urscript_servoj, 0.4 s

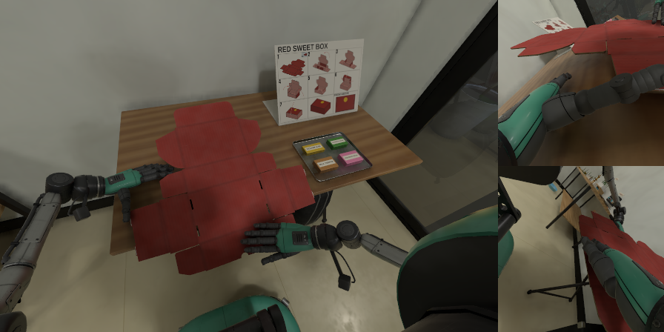R joints -29 50 -7 113 103 -34 -103, 293 -196 630, 29 23 -93, 24 92 30, 30, tips 55 104 74, 27 145 95, 5 154 102, -17 145 98, -40 120 88. L joints 40 17 -15 53 81 -73 -80, 564 133 665, -3 -37 -93, -36 87 -34, 96, tips 122 0 31, 27 -144 97, 4 -153 102, -18 -145 98, -39 -123 85. Torso joints 203. Base. Head -20 41. Camera 153 -28 1245, 58 -25 -77, -33 -94 6
servoj([-0.5104, 0.8796, -0.1213, 1.9716, 1.8037, -0.5923, -1.7992]) # right
rq_move(175) # right
set_thumb([0.055, 0.104, 0.074]) # right
set_index([0.027, 0.145, 0.095]) # right
set_middle([0.005, 0.154, 0.102]) # right
set_ring([-0.017, 0.145, 0.098]) # right
set_little([-0.040, 0.120, 0.088]) # right
servoj([0.7044, 0.2898, -0.2585, 0.9195, 1.4079, -1.2710, -1.3907]) # left
rq_move(0) # left
set_thumb([0.122, 0.000, 0.031]) # left
set_index([0.027, -0.144, 0.097]) # left
set_middle([0.004, -0.153, 0.102]) # left
set_ring([-0.018, -0.145, 0.098]) # left
set_little([-0.039, -0.123, 0.085]) # left
set_torso([0.203])
set_base([0.000, 0.000, 0.0000])
set_head([-0.3412, 0.7224])

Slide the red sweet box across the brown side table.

servoj([-0.5149, 0.8890, -0.1184, 1.9814, 1.7983, -0.5866, -1.7826]) # right
set_index([0.026, 0.145, 0.096]) # right
set_middle([0.004, 0.153, 0.102]) # right
set_ring([-0.018, 0.149, 0.091]) # right
set_little([-0.040, 0.124, 0.084]) # right
servoj([0.7866, 0.1681, -0.3124, 0.8090, 1.3579, -1.2057, -1.3889]) # left
set_thumb([0.122, -0.001, 0.032]) # left
set_index([0.027, -0.144, 0.096]) # left
set_ring([-0.018, -0.144, 0.098]) # left
set_base([0.000, 0.000, 0.0002])
